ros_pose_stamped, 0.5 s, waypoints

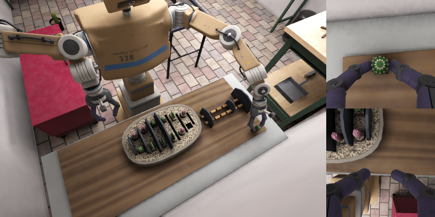R 367 -248 223, 24 0 -97, 0 -100 0, 31, tips 0 -24 146, 0 24 147. L 679 406 53, 56 -3 -83, -5 -100 0, 22, tips 0 19 146, 0 -20 147. Base. Camera 729 -197 872, -40 23 -89, 46 89 3
right_pose: {position: {x: 0.3671, y: -0.2481, z: 0.2225}, orientation: {x: 0.992, y: 0.001, z: 0.123, w: 0.000}}
right_gripper: {position: 0.0308}
right_thumb: {thumb_x: 0.0000, thumb_y: -0.0239, thumb_z: 0.1463}
right_index: {index_x: 0.0000, index_y: 0.0236, index_z: 0.1470}
left_pose: {position: {x: 0.6789, y: 0.4059, z: 0.0531}, orientation: {x: 0.956, y: -0.022, z: 0.292, w: 0.007}}
left_gripper: {position: 0.0222}
left_thumb: {thumb_x: 0.0000, thumb_y: 0.0193, thumb_z: 0.1465}
left_index: {index_x: 0.0000, index_y: -0.0196, index_z: 0.1470}
base: {forward: 0.0000, left: 0.0000, turn_left: 0.000}

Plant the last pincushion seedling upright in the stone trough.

right_pose: {position: {x: 0.3672, y: -0.2480, z: 0.2225}, orientation: {x: 0.992, y: 0.001, z: 0.124, w: 0.000}}
right_gripper: {position: 0.0310}
right_thumb: {thumb_x: 0.0000, thumb_y: -0.0234, thumb_z: 0.1463}
right_index: {index_x: 0.0000, index_y: 0.0236, index_z: 0.1469}
left_pose: {position: {x: 0.6621, y: 0.3749, z: 0.0972}, orientation: {x: 0.956, y: -0.022, z: 0.292, w: 0.007}}
left_gripper: {position: 0.0055}
left_thumb: {thumb_x: 0.0000, thumb_y: 0.0143, thumb_z: 0.1445}
left_index: {index_x: 0.0000, index_y: -0.0136, index_z: 0.1450}
